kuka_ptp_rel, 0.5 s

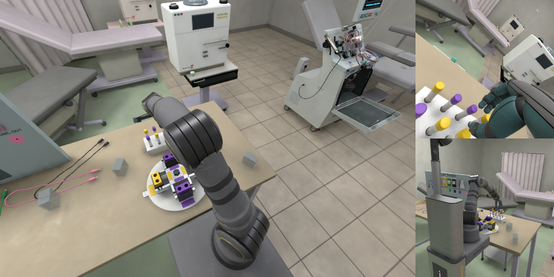R joints -26 27 -21 92 -12 28 34, 596 57 143, 1 0 -100, 97 -26 1, 26, tips 13 21 104, 18 59 105, 3 60 105. Torso joints 551. Base. Camera 9 123 672, 58 -30 -76, -46 -89 0

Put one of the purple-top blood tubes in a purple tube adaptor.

PTP_REL {A1 0.76, A2 2.69, A3 0.11, A4 -3.62, A5 0.76, A6 1.51, A7 0.35}
GRIP(28.1)
SET_thumb({thumb_x 0.1, thumb_y -4.6, thumb_z 1.0})
SET_index({index_x -0.2, index_y 2.7, index_z 0.0})
